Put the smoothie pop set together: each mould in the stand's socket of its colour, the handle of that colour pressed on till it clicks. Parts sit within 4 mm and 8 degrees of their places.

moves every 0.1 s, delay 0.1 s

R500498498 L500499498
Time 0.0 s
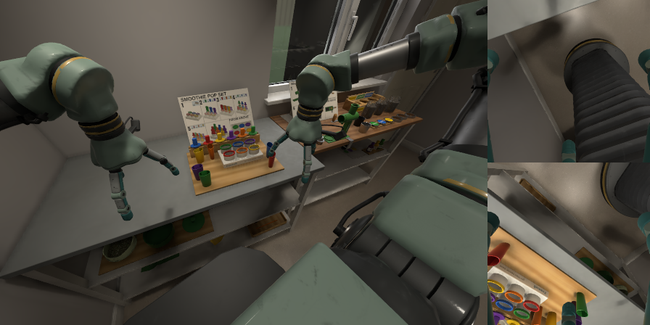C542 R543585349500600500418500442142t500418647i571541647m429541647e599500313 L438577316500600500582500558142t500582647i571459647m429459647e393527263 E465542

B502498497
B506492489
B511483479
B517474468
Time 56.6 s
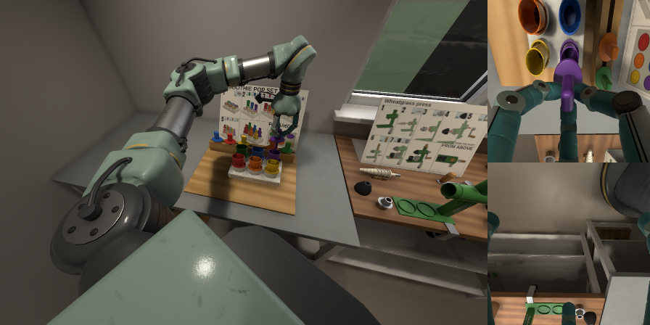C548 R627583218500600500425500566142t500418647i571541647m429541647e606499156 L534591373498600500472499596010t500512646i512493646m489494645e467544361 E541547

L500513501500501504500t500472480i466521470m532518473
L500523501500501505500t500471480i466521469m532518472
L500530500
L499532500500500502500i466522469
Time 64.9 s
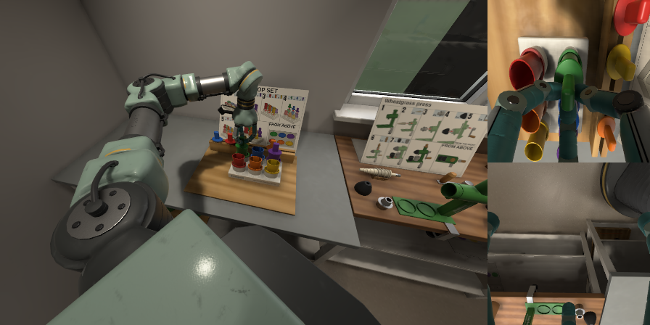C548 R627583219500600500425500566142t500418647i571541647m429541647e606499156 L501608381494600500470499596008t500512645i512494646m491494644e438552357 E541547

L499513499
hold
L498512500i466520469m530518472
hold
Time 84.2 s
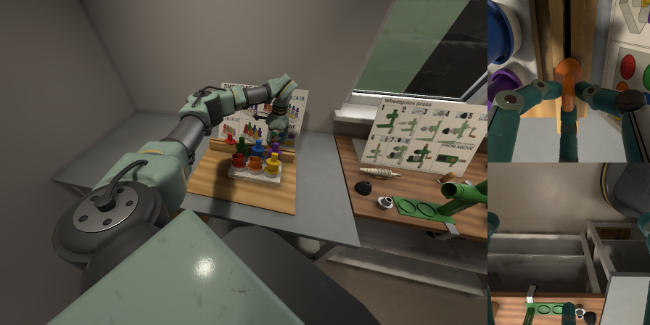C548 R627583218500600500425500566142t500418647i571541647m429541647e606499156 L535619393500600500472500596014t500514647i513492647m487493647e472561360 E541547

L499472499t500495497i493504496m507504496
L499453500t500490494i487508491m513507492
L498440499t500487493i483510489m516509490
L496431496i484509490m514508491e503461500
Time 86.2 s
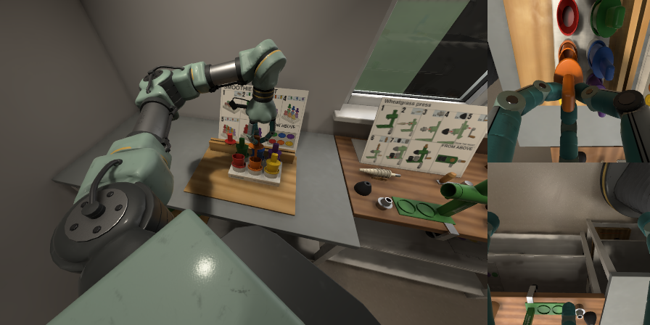C548 R627583219500600500425500566142t500418647i571541647m429541647e606499156 L514591363498600500472499596010t500513646i512493646m489494645e447548359 E541547

L500508499500500501500t500481489i477515483m522512484
L500518499500501502500t500472481i467521470m532518472
L500528498
L500532498i467521469
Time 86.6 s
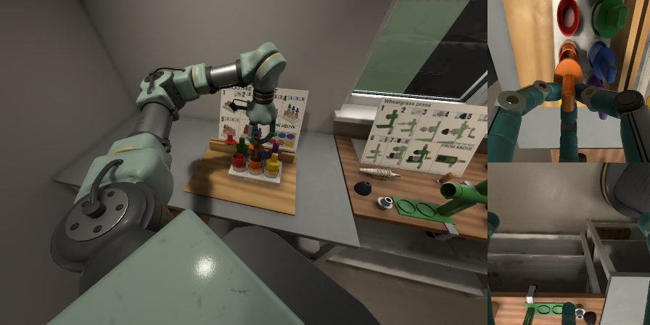C548 R627583219500600500425500566142t500418647i571541647m429541647e606499156 L514595363496600500472499596008t500512645i511493645m490495645e447550360 E541547

L499530499
L499526499
L499519500
L499515499
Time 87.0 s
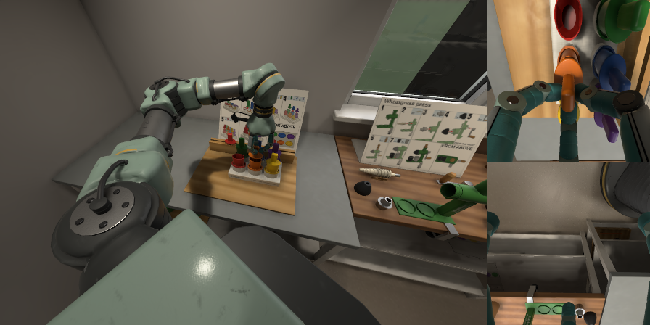C548 R627583219500600500425500566142t500418647i571541647m429541647e606499156 L514605363496600500473499596008t500512645i511493645m491495645e447556359 E541547

L499512499
L499511499
L499510499
L498512499
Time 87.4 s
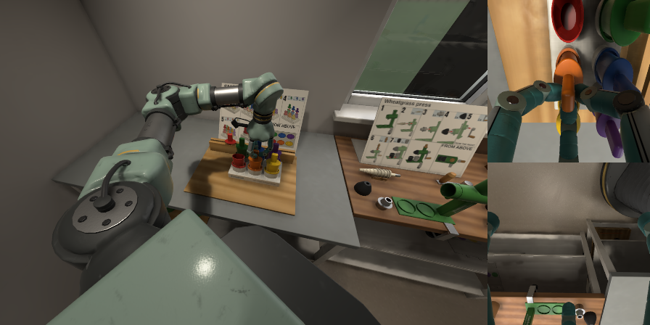C548 R627583219500600500425500566142t500418647i571541647m429541647e606499156 L514608363496600500473499596008t500512645i511493645m491495644e446558359 E541547

L498513500
Li467520471m531518472
hold
hold
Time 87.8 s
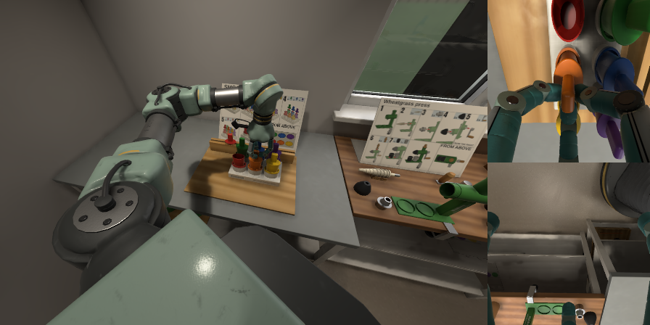C548 R627584219500600500425500566142t500418647i571541647m429541647e607499157 L515609364497600501473498596007t500511645i511493645m491495644e447558360 E541547

L497505500t500479487i473516480m525514481
L496500500t500493497i490506495m509505495
L496499500t500501500i501500500m499500500
Lt500502500i501499500m499499500
Lt500503500i502499500m498499500
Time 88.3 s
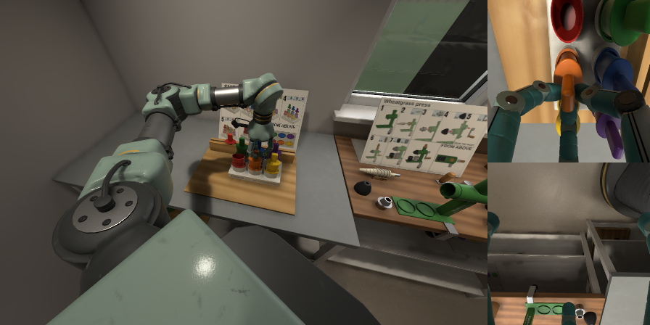C548 R627584219500600500425500566142t500418647i571541647m429541647e606499157 L514608363496600500473498596010t500513645i512492646m490494645e446558360 E541547

L498499499t500503500i503499500m497498500
Lt500506500i505498500m494497501
L499495499t500505501i505498501m494497502
L499485499t500504501m495497502
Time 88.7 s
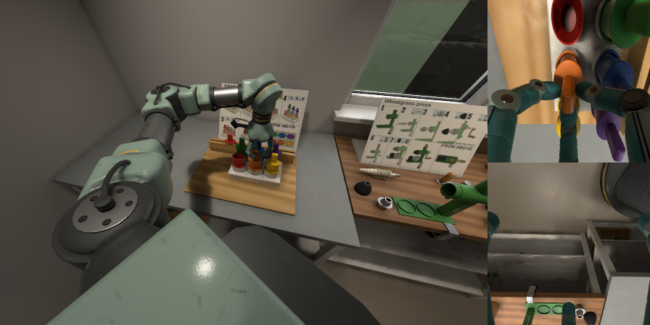C548 R627583219500600500425500566142t500418647i571541647m429541647e606499156 L514609363496600500473499596018t500517645i515491646m486492645e446558359 E541547

L499473500t500502501
L495465505
L490464513500500499500
L480472527
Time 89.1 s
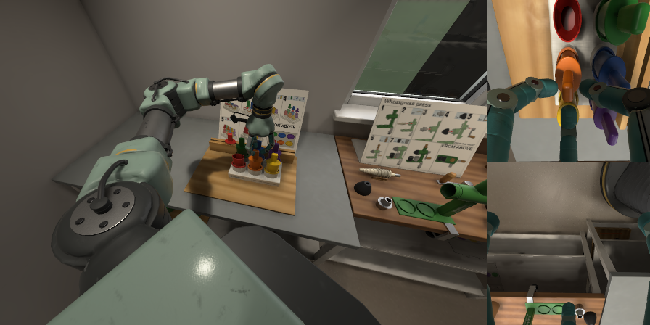C548 R627583219500600500425500566142t500418647i571541647m429541647e606499156 L513602363496600500473499596026t500521646i518489646m482489646e446554359 E541547

L472482540i500501500m501501500
L465495550500499499500t500496499i495503498m506503498
L462504554t500499500i499500500m501500500
L461511555t500495498i494504497m506504497
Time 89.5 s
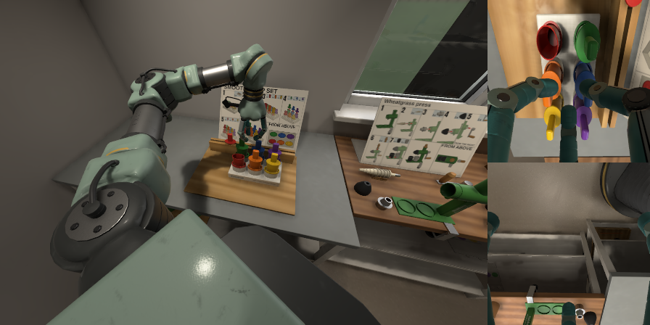C548 R627583219500600500425500566142t500418647i571541647m429541647e606499156 L506595375497600500472499596024t500521646i518490646m483490646e440549358 E541547

L462515555500500499500t500501501i501499501m498499501
L463521553501500498500t500501501
L466526548
L473529536
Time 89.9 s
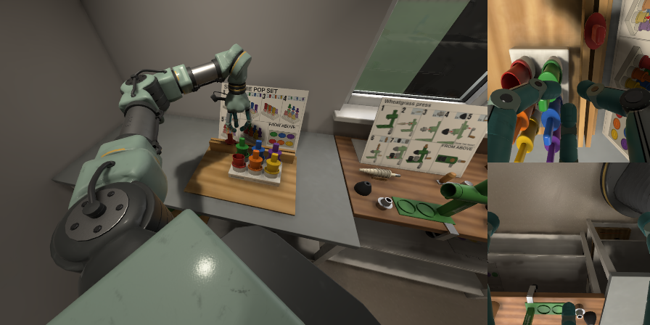C548 R627583219500600500425500566142t500418647i571541647m429541647e606499156 L492601396499600499472501596022t500519647i516490646m484491646e434551356 E541547

L482529524
L491520511
hold
hold
